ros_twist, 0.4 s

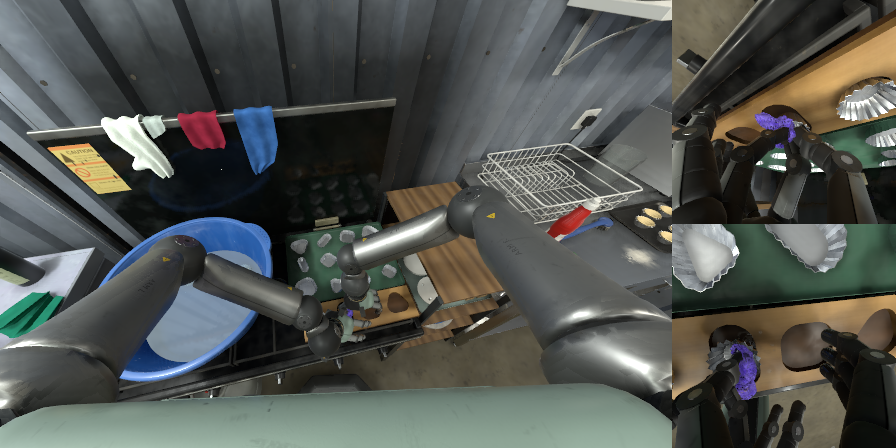R 399 -99 738, 3 -16 -99, 17 -97 16, 86, tips 0 -53 145, 23 50 147, 0 51 147, -23 51 147. L 364 -39 750, 44 -24 -86, 50 87 1, 0, tips 0 18 145, 23 -77 145, 0 1 145, -23 -77 146. Base. Head -2 50. Camera 131 -4 1520, 64 -2 -77, -3 -100 0

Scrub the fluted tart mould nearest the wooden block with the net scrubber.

right_twist: {linear: {x: -0.001, y: 0.004, z: 0.000}, angular: {x: 0.00, y: 0.00, z: 0.00}}
right_gripper: {position: 0.087}
right_thumb: {thumb_x: 0.000, thumb_y: 0.002, thumb_z: -0.001}
right_index: {index_x: 0.000, index_y: 0.000, index_z: 0.000}
right_middle: {middle_x: 0.000, middle_y: 0.000, middle_z: 0.000}
right_ring: {ring_x: 0.000, ring_y: 0.000, ring_z: 0.000}
left_twist: {linear: {x: -0.001, y: 0.003, z: -0.001}, angular: {x: 0.00, y: 0.00, z: 0.00}}
left_gripper: {position: 0.000}
left_thumb: {thumb_x: 0.000, thumb_y: 0.000, thumb_z: 0.000}
left_index: {index_x: 0.000, index_y: 0.000, index_z: 0.000}
left_middle: {middle_x: 0.000, middle_y: 0.000, middle_z: 0.000}
left_ring: {ring_x: 0.000, ring_y: 0.000, ring_z: 0.000}
cmd_vel: {linear: {x: 0.000, y: 0.000}, angular: {z: 0.000}}
head: {pan: 0.00, tilt: 0.00}
